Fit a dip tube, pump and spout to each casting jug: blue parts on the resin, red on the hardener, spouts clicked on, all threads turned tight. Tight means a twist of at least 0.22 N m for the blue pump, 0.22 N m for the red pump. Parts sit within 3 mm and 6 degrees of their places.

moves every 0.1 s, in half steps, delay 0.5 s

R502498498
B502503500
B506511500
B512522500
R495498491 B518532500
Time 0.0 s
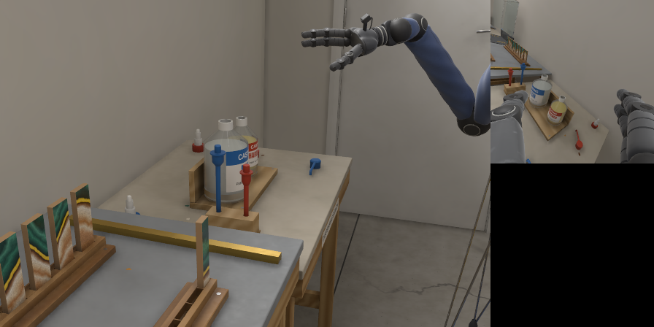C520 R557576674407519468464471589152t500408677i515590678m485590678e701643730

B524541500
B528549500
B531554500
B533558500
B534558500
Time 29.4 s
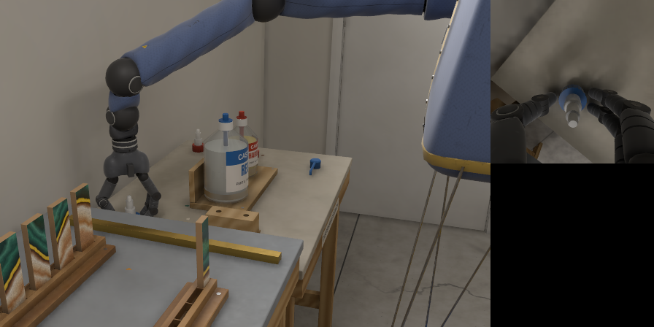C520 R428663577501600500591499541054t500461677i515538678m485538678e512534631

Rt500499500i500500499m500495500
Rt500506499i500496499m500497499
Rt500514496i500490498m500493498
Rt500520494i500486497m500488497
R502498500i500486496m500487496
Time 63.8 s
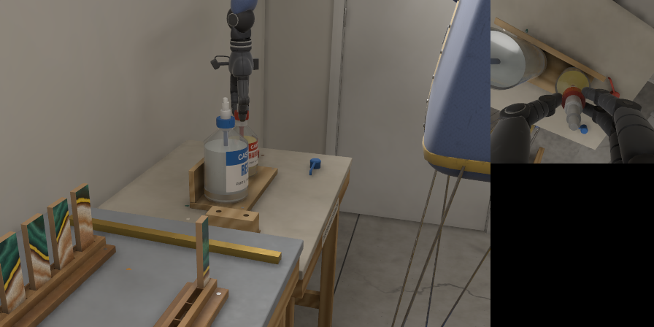C520 R498616652502600501490500599031t500473676i515525678m485526678e572480713

R500500498500588500500e504528516
R500500498498600500500
R500500498498604500500e506528515
R502500498500604500500
R502500498500602500500
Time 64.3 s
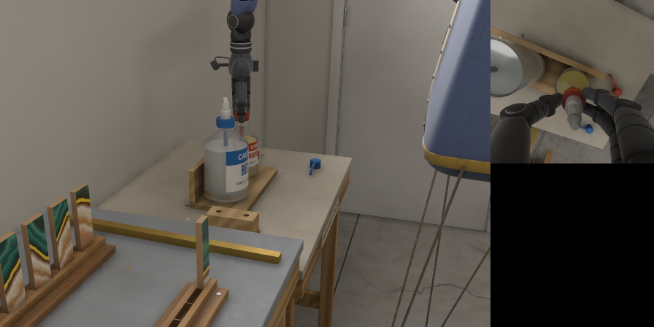C520 R498617652501600500505499600031t500473676i515526678m485527678e572481713

R502500498498600502500e510530517
R502500498498600502500
R502500498500598500500
R502500498500598500500e506526513
R504500497500600502500
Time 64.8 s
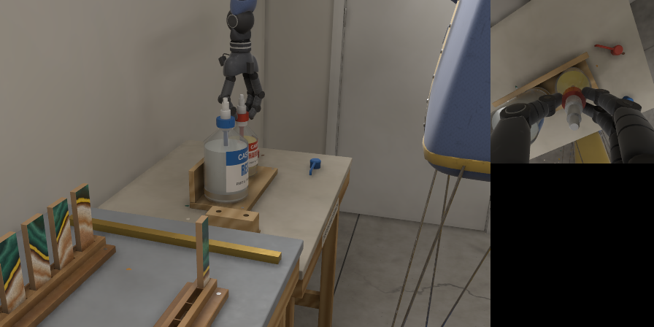C520 R498617653501600499582500558031t500473676i515526678m485527678e573488717

R504500497498598502500e508522511
R504500497498598500500
R504500497498598500500
R503500495500598500500e501522506
R503500495500598500500
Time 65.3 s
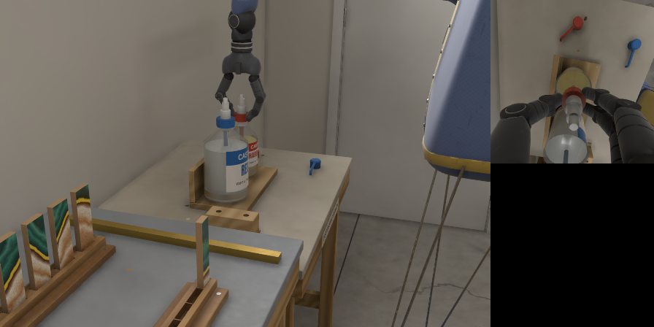C520 R498617653499600499593501463031t500473676i515525678m485526677e576495721

R503500495500600500500e501518506
R503500495498598502500
R503500495498598502500e501518504
R503500495498598500500
R501500494500598500500
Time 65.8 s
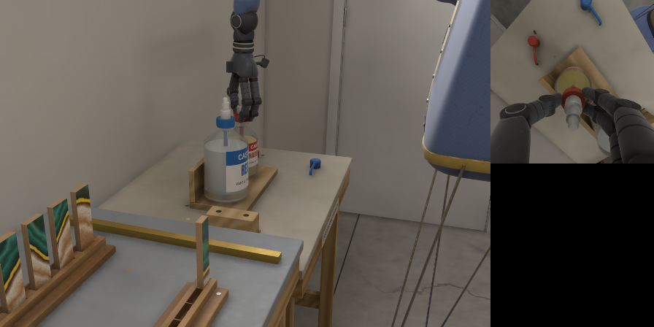C520 R498617653498600500538501407031t500473676i515525678m485526677e576499722

R501500494500596500500e496518503
R501500494498596500500e496510499
R501500494498596502500e497484494
R501500494500594502500e495486495
R501500494500596500500e496500499
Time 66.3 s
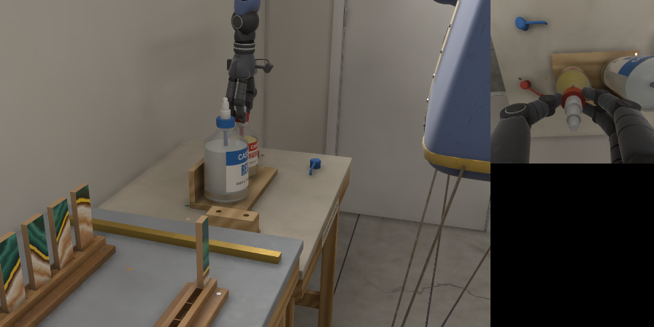C520 R498617653498600501452500413031t500473676i515525678m485526677e576503723

R499500494498594500500e495478491
R499500494498586502500e496450484
R501500496500556502500e496460486
R499498496500524500500
hold
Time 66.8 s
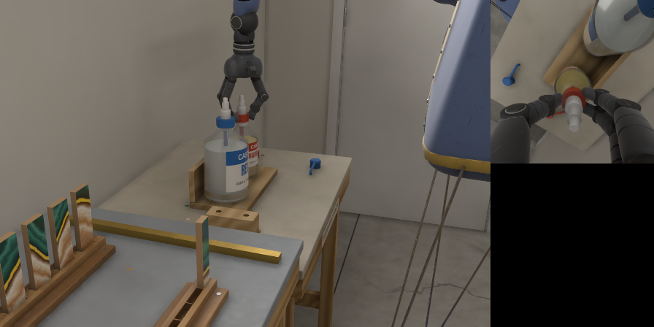C520 R499617652500600503401500490031t500473676i515525678m485526678e574502721

hold
Rt500514495i500489496m500489497
R501500496500500502500t500506499i500495499m500495499
Rt500499500i500501500m500501500
R501498496500494500500t500498500i500502500m500502500
